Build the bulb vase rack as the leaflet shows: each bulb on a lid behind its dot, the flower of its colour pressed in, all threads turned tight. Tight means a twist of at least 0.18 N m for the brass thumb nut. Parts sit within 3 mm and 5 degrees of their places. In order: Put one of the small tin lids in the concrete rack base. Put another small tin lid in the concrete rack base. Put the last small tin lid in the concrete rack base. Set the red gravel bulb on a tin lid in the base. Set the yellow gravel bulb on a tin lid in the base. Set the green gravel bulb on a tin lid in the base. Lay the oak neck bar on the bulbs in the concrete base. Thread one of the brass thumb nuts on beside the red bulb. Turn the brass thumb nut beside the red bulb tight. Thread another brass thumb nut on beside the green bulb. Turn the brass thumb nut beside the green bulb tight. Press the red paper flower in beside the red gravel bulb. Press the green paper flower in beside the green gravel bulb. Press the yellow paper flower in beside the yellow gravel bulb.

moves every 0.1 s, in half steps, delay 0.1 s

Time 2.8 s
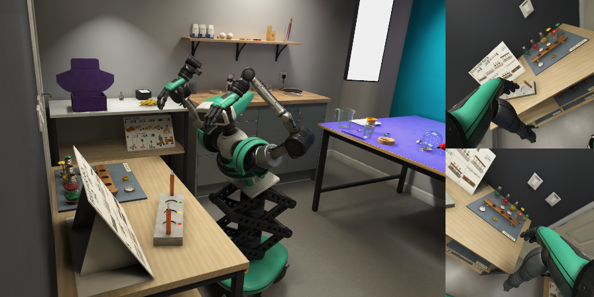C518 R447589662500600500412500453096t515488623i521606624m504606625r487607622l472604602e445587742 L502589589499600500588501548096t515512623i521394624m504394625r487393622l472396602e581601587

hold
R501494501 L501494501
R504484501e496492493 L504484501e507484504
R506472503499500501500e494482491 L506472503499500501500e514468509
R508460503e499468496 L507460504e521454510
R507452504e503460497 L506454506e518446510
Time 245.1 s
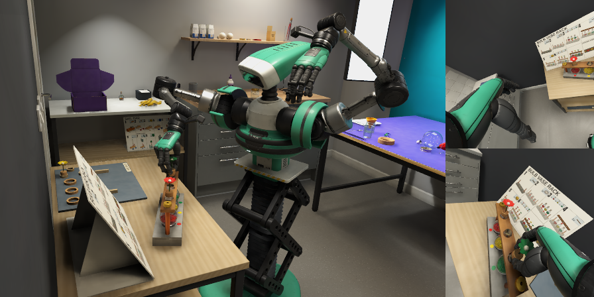C518 R461621549513598488447497415018t515531624i524564625m506565625r490543556l478542551e437568656 L558541503499600499563501577096t515512623i521394624m504394625r487393622l472396602e641539546

R498504499t504526490i498486496m499487494
R498508499t504527489i498485495m499486494
R500512500
R502514501e501496498
R503512499t502525491m500488495
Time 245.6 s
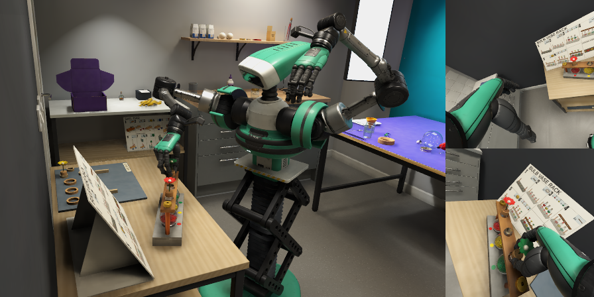C518 R461624549513599489447497415017t516532624i524564625m505564624r490543556l478542551e437568655 L558541503499600499563501577096t515512623i521394624m504394625r487393622l472396602e641540546

R503512499t502524491i498487495
R502514501t502523492i498487496m500489496
R499512502502500501500t502521493i498488497m500490496
Ri498489497
R500510500t501520493
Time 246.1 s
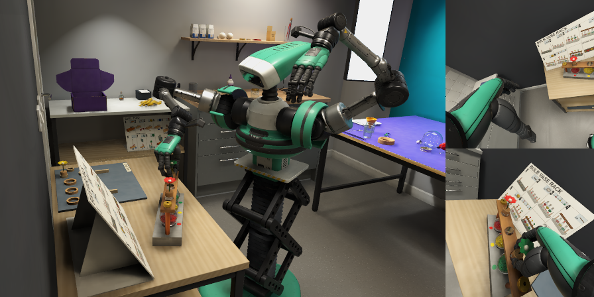C518 R461625549512599489447497415017t516531624i525563626m506564624r490543556l478542551e437568655 L558541503499600499563501577096t515512623i521394624m504394625r487393622l472396602e641539546

hold
Rt501515495i498492497m500493497
R500506500t500505499i499497499m500497499
R500504500t500499500i500501500m500501500
R500502500t500499500i500501500m500501500
Rt500499500i500502500m500502500
R500498500t500498500i500502500m500502500
Rt500494500i500507500m500506500r500499501l500499501
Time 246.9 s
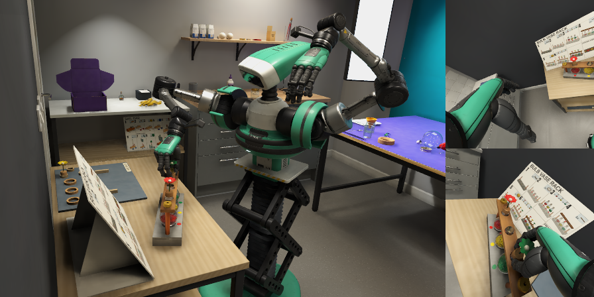C518 R461625549512599489447498415022t516529624i525566625m506566625r490543556l478542551e437568655 L558541503499600499563501577096t515512623i521394624m504394625r487393622l472396602e641540546

R500496500t500488500i500511500m500511500r500499502
Ri499510500m500510501r500498506l501498505
Rr500499504l501499504
Rl501499506
Rr500498503
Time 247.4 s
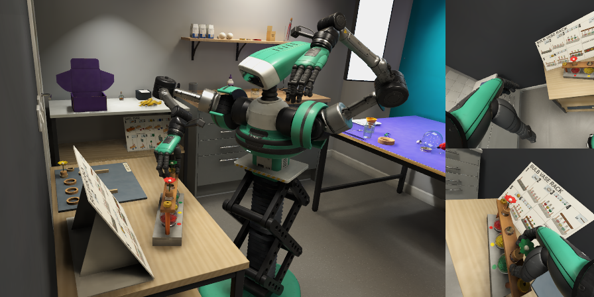C518 R461625549512599489447497415045t515517624i524577625m506578625r490541561l478540555e437568655 L558541503499600499563501577096t515512623i521394624m504394625r487393622l472396602e641540546

Rr500498503l501499503
R500494500r500499503l500500502
R500470500r500500502l500500501
R499442502
R497424503r500501501
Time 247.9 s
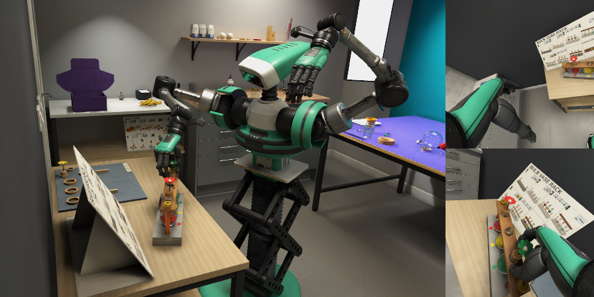C518 R461621549512599489447497415046t515516624i524578625m506578626r490539565l479539559e438566656 L558541503499600499563501577096t515512623i521394624m504394625r487393622l472396602e641540546

R489422506500502500500r500501501
R465448518500512500500
R436482530500524500500
R414506541498532499500e505514547
R408518547498536499500
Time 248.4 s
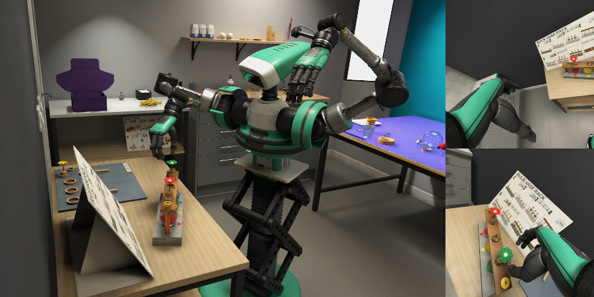C518 R451608553511599487437497422046t516516624i524578625m506578626r490540566l479539559e439566663 L558541503499600499563501577096t515512623i521394624m504394625r487393622l472396602e641540546

R405520548500536500500
R406522546500536500500
R406522546500536500500
R408524547500536500500
R406522546500534500500
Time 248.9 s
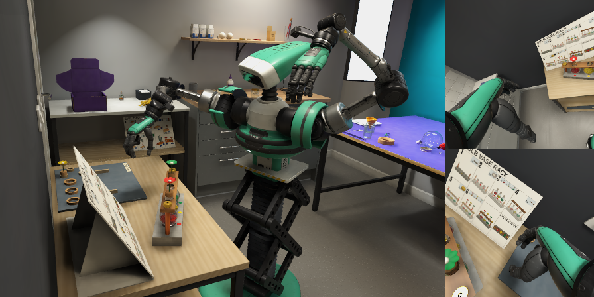C518 R425614565507598483415497447046t516516624i524578625m506578626r490540566l479539559e440572673 L558541503499600499563501577096t515512623i521394624m504394625r487393622l472396602e641540546

R406522546500534500500
R405522548500536500500e504506510
R406522546498536499500
R406518546497536501500
R406520546500536500500
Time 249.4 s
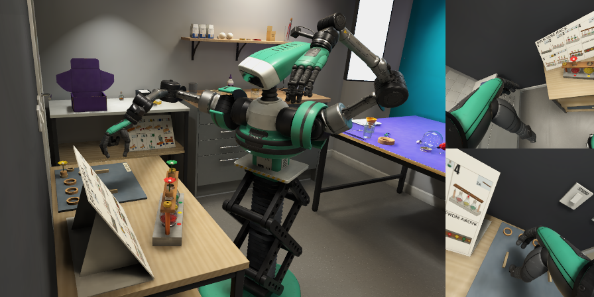C518 R399620576503598481403498477046t516516624i524578625m506578626r490540566l479539559e441575676 L558541503499600499563501577096t515512623i521394624m504394625r487393622l472396602e640540546

R406522546500536500500
R407522544500536500500
R407520544499534502500
R407520544499534502500e492492471
R406520546500536500500
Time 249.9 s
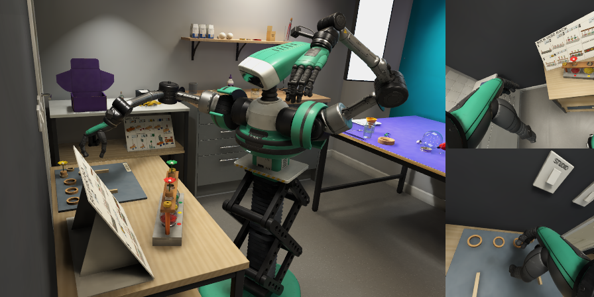C518 R373626588497598480400499509046t516516624i524578625m506578626r490540566l479539559e439575671 L558541503499600499563501577096t515512623i521394624m504394625r487393622l472396602e641540546

R406520546500536500500
R407522544499536502500
R407520544499536502500
R414518541499532502500
R426518535499528502500
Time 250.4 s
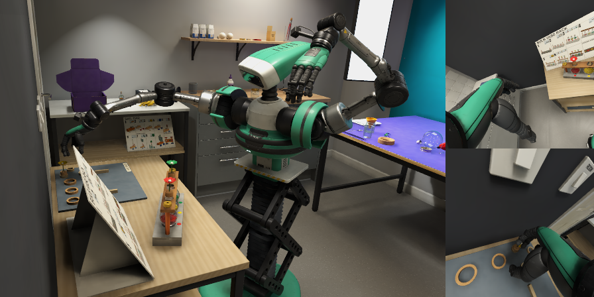C518 R347631600492598481409500541046t516516624i524578625m506578626r490540566l479539559e436576656 L558541503499600499563501577096t515512623i521394624m504394625r487393622l472396602e641540546

R447524524499520502500
R470530511499512502500
R486522503
R496508500
hold
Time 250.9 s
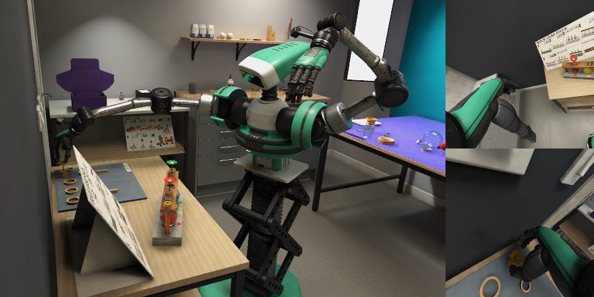C518 R337637604489598482415500553046t516516624i524578625m506578626r490540566l479539559e436581646 L558541503499600499563501577096t515512623i521394624m504394625r487393622l472396602e641540546

hold
R502512505
R504528512
R502542512
R500548504
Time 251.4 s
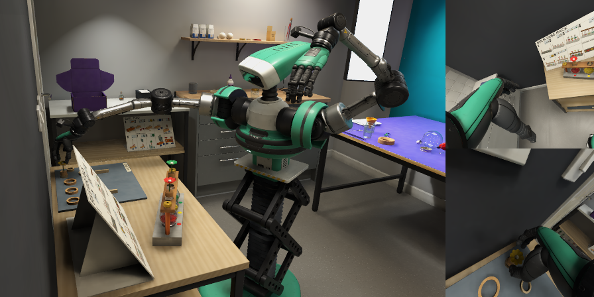C518 R337641606489598482415500552046t516516624i524578625m506578626r490540566l479539559e435582648 L558541503499600499563501577096t515512623i521394624m504394625r487393622l472396602e641540546

R500548500
R500544500
R500536500
R503526499
R502512501
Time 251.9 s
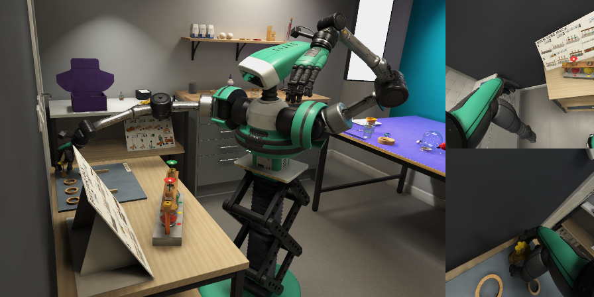C518 R337653606489598482415500552046t516516624i524578625m506578626r490540566l479539559e436587645 L558541503499600499563501577096t515512623i521394624m504394625r487393622l472396602e641540546

hold
hold
hold
Rt499505501i500494500m500494500
Rt499511501i500489500m500488500
Rt500511500i500488500m500487500
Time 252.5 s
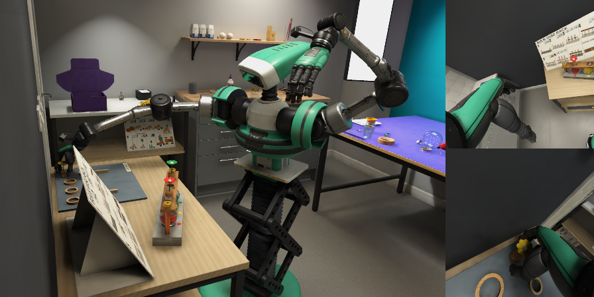C518 R337654606489598482415500552036t515521625i524572626m506572626r490540566l479539559e436587645 L558541503499600499563501577096t515512623i521394624m504394625r487393622l472396602e641540546

Rt500508500i500492500m500492500
Rt501506498i500497499m500497498
Rt500501500i500498500m500497500
Rt500503499i500497499m500497499
Rt500510497i499493498m500493498r500500498l500500498
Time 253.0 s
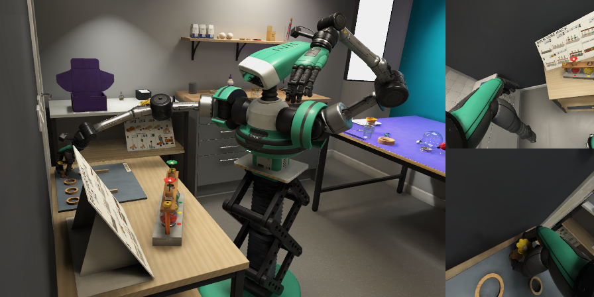C518 R337654606489598482415500553022t515528624i524564625m506565626r490540566l479539559e436587645 L558541503499600499563501577096t515512623i521394624m504394625r487393622l472396602e641540546

Rt501518494i499491497m500490496r500500497
Rt502519495i499491498m500490496l501500497
R501492498t502517495m499489496r500500497
R501478498r500500497l501501498
R507468494i498490497l500500498
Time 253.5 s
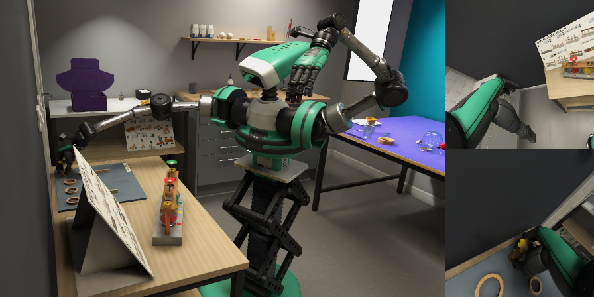C518 R337652606489598482415500552017t515531624i524563625m506563625r491540561l479540556e435586646 L558541503499600499563501577096t515512623i521394624m504394625r487393622l472396602e641540546

R520464489500496500500r500500497l500500498
R538464476501490498500
R557468465501484498500m500491496r500501497l500501498e504466549
R573470452500480500500e507468552
R584468446500478500500
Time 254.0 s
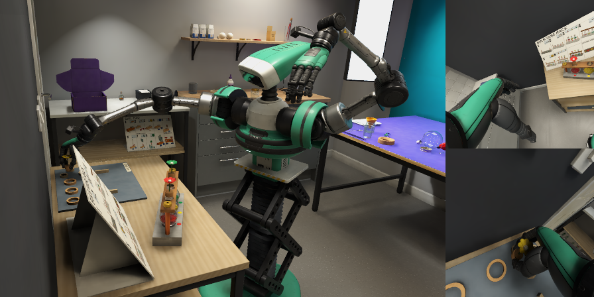C518 R349643598490598481410499543017t515530624i524563625m505563625r491541558l479541553e436579657 L558541503499600499563501577096t515512623i521394624m504394625r487393622l472396602e641540546

R588466443501476498500r499501499l500501498
R588466443499474497500
R586468442499474497500
R587468440501476498500r500501499
R589466441501476498500
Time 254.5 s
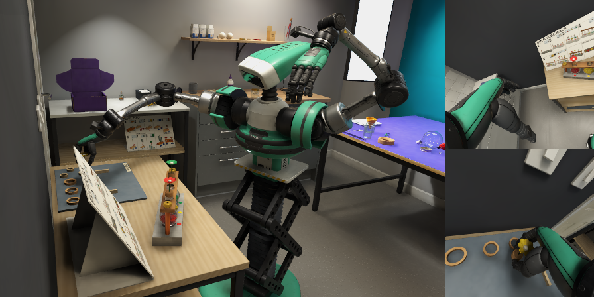C518 R373634584495598480403499522017t515530624i524563625m506563625r490542556l478542551e437576665 L558541503499600499563501577096t515512623i521394624m504394625r487393622l472396602e641540546

R589464441499476497500e506484502
R588466443499476497500e503478497
R589466441500476500500e501480492
R588468443500476500500
R586466442501476498500
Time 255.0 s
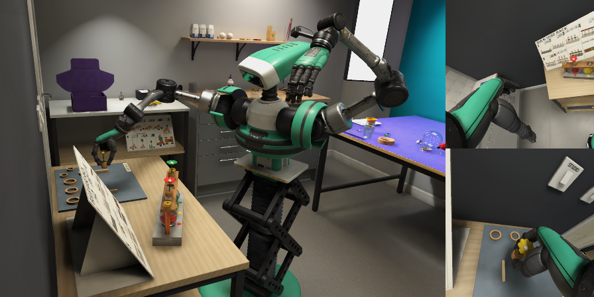C518 R397625569499598479400499501017t515530624i524563625m506563625r490542556l478542551e438571664 L558541503499600499563501577096t515512623i521394624m504394625r487393622l472396602e641539546

R586466442501476498500
R588466443501476498500
R588466443501476498500
R586466442498476499500e502472462
R586466442498476499500
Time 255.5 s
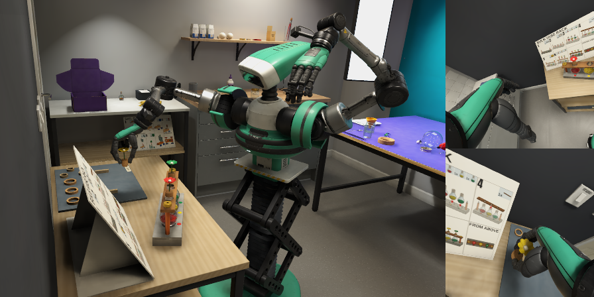C518 R421616555504598480402500479017t515530624i524563625m506563625r490542556l478542551e438566656 L558541503499600499563501577096t515512623i521394624m504394625r487393622l472396602e641539546

R588466443501476498500
R588466443501476498500
R586466442500476500500
R586466442498476499500
R586466442498476499500e515472446
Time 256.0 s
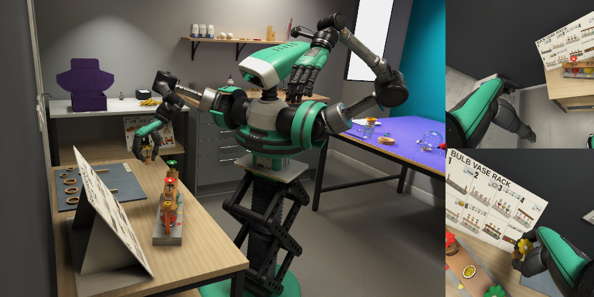C518 R445607540508598481409500458017t515530624i524563625m506563625r490542556l478542551e440560642 L558541503499600499563501577096t515512623i521394624m504394625r487393622l472396602e641539546

R583474445500476500500e517474447
R573486452500478500500e515484452
R553512465501484498500e508498464
R526540483
R509556495498498499500
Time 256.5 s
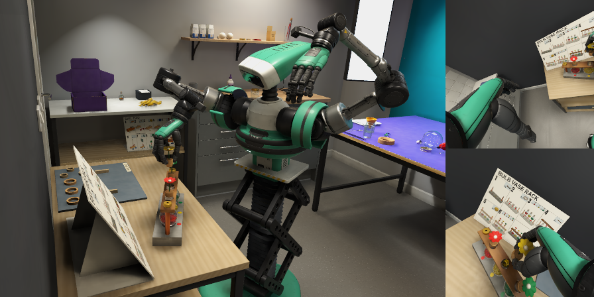C518 R462608530512598484417500444017t515530624i524563625m506563625r490542556l478542551e444557631 L558541503499600499563501577096t515512623i521394624m504394625r487393622l472396602e641539546

R502556501
R499538502
R499518502
hold
hold
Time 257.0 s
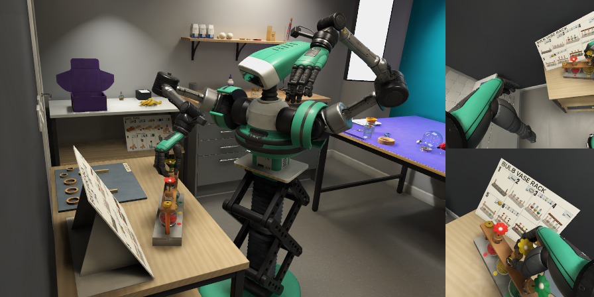C518 R462616530512598483417500444018t515530624i524563625m506563625r490542556l478542551e442560630 L558541503499600499563501577096t515512623i521394624m504394625r487393622l472396602e641539546

hold
R500508500499500502500
R502518501500500504500
R504522501500500506500
R504522501500500506500
R502514501
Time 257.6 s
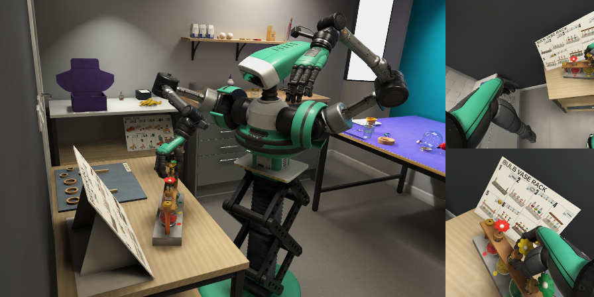C518 R463620530508598482417497444018t515530624i524563625m506563625r490542556l478542551e442561629 L558541503499600499563501577096t515512623i521394624m504394625r487393622l472396602e641539546

hold
hold
R500502500i498489496r500501500
R500508500
R500512500
R500512500t502519494m500490496
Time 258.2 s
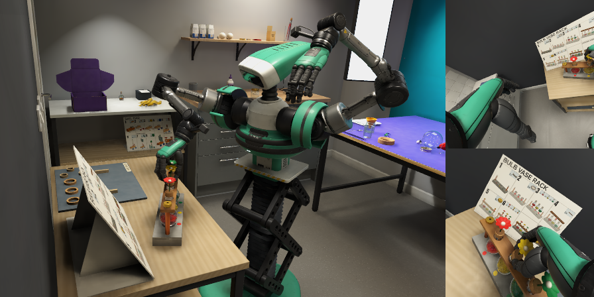C518 R463623530508598482417496444018t515530624i523563625m505563625r490543556l478542551e442562629 L558541503499600499563501577096t515512623i521394624m504394625r487393622l472396602e641539546

R500512500t502520493i498489496
R500512500t502521493
R500514500
R501514503
hold
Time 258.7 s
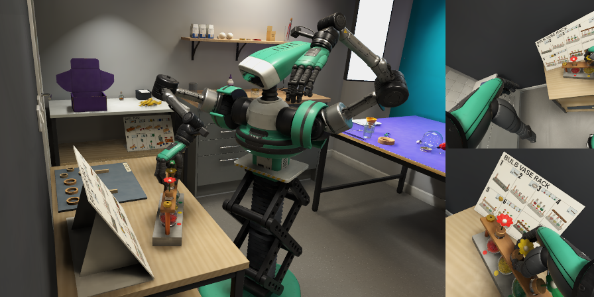C518 R463625530507598482417496444018t515530624i523563625m506563625r490543556l478542551e442563628 L558541503499600499563501577096t515512623i521394624m504394625r487393622l472396602e641539546

R499512502502500501500
Rt502522493i499488496m500489496
Rm500489495
R500510500t501517495i499491497m500492497
R500508500t500506498i499497499m500497499
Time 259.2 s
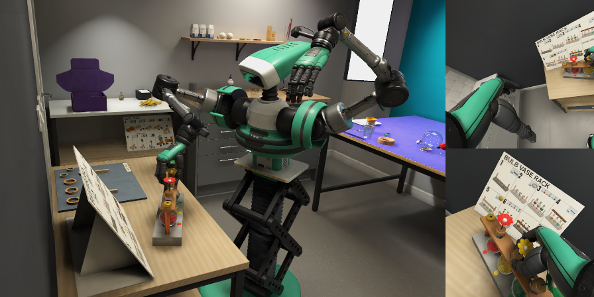C518 R463625530507598482417495444017t515530624i524562625m506562625r490543556l478542551e442563628 L558541503499600499563501577096t515512623i521394624m504394625r487393622l472396602e641539546

R498504499t500499500i499501500m500501500
Rt500499500i499502500m500501500
R500502500t500499500i500502500m500502500
R500498500t500499500i500502500m500502500
Rt500495500i500505500m500507500r500499501l500499501
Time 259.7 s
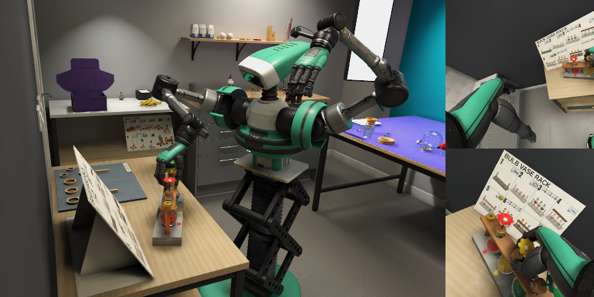C518 R463626530507598483417496444023t515527624i523565625m506565625r490543556l478542551e442563628 L558541503499600499563501577096t515512623i521394624m504394625r487393622l472396602e641539546

R499496502t500489500i500511500m500512500r500500503l501497503
Ri500511500m500511500r500499504l500498505
R500498500r500497504
Rr500497504l500500502
Rr500498504l501500502
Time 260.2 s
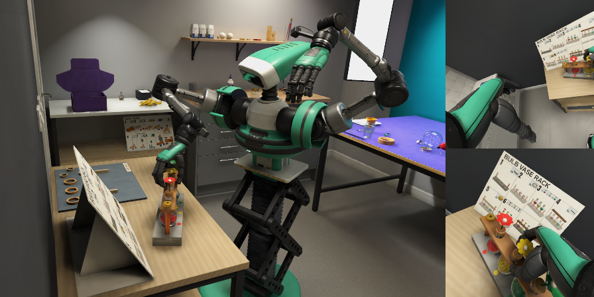C518 R463625530507598483417496444046t515516624i523577625m506577625r490540561l478539556e442563628 L558541503499600499563501577096t515512623i521394624m504394625r487393622l472396602e641539546

Rr500500502
R500498500t500498500i501502500m500502500r500500502
R500486500r500500502l500500502
R500470500
R499454502r500501501l500500502
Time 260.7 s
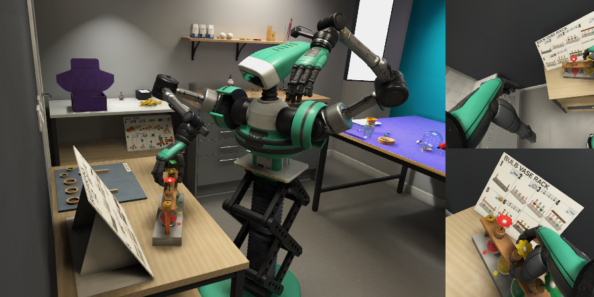C518 R463622530507598483417496444050t515515624i524579625m506579625r490539565l479539558e442562628 L558541503499600499563501577096t515512623i521394624m504394625r487393622l472396602e641539546

R501446503r500501501e507474509
R506442507
R511446511
R521452523
R533460537
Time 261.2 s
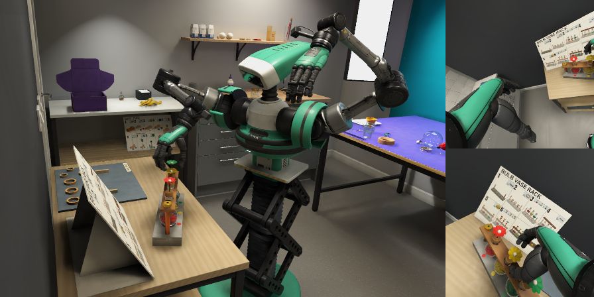C518 R465608533507598483417496444050t515514624i524579625m506579625r490540566l479539559e444556632 L558541503499600499563501577096t515512623i521394624m504394625r487393622l472396602e641540546

R540466546
R543470548
R538474544
R531478534
R518488520
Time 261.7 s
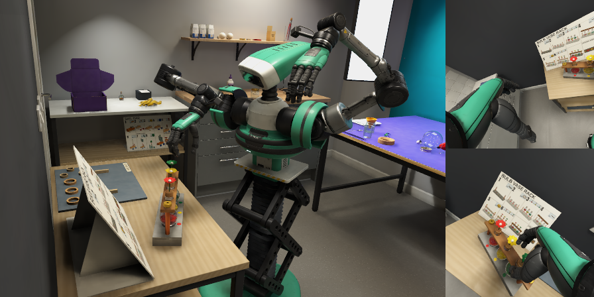C518 R475601544507598482417495444050t515514624i524579625m506579625r490540566l479539559e444552638 L558541503499600499563501577096t515512623i521394624m504394625r487393622l472396602e641540546

hold
hold
hold
hold
hold
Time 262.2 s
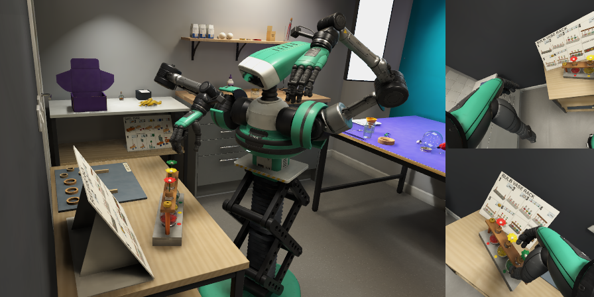C518 R475600545507598483417496444050t515514624i524579625m506579625r490540566l479539559e444552639 L558541503499600499563501577096t515512623i521394624m504394625r487393622l472396602e641540546

hold
hold
hold
hold
hold
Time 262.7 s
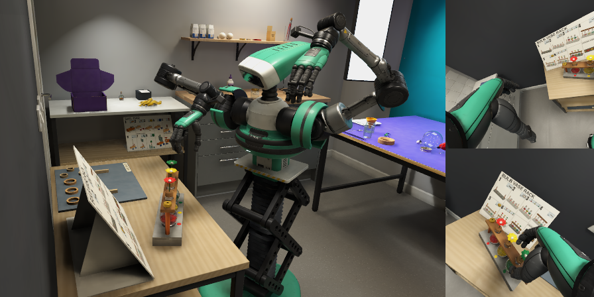C518 R475600545507598483417496444050t515514624i524579625m506579625r490540566l479539559e444552639 L558541503499600499563501577096t515512623i521394624m504394625r487393622l472396602e641540546

done
